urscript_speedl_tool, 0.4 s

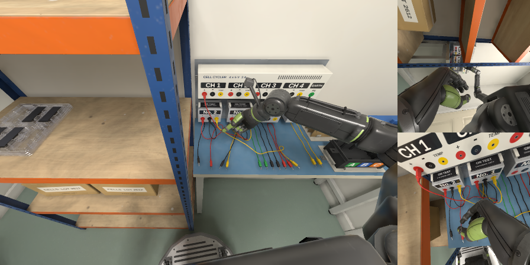R 106 452 414, -76 63 -18, 30 58 76, 0, tips 15 36 124, 16 58 125, 6 43 73, -10 41 63, -21 39 58. L -218 563 -60, 75 -66 5, -7 -15 -99, 10, tips 15 -34 125, 21 -59 126, 4 -59 126, -13 -60 122, -28 -62 109. Base. Head -9 49. Camera 610, 0 75 66, 100 0 0

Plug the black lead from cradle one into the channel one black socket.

speedl(in_tool([-0.124, 0.021, 0.083, 0.54, -0.76, -1.29]), a=5) # right
rq_move(242) # right
set_thumb([0.000, 0.000, 0.000]) # right
set_index([-0.001, -0.003, 0.000]) # right
set_middle([0.000, 0.000, 0.000]) # right
set_ring([0.000, 0.000, 0.006]) # right
set_little([-0.001, 0.000, 0.004]) # right
speedl(in_tool([0.000, -0.001, 0.000, 0.00, 0.00, 0.00]), a=5) # left
rq_move(229) # left
set_thumb([0.000, 0.000, 0.000]) # left
set_index([0.000, 0.000, 0.000]) # left
set_middle([0.000, 0.000, 0.000]) # left
set_ring([0.000, 0.000, 0.000]) # left
set_little([0.000, 0.000, 0.000]) # left
set_base([0.000, 0.000, 0.000])
set_head([0.00, 0.00])
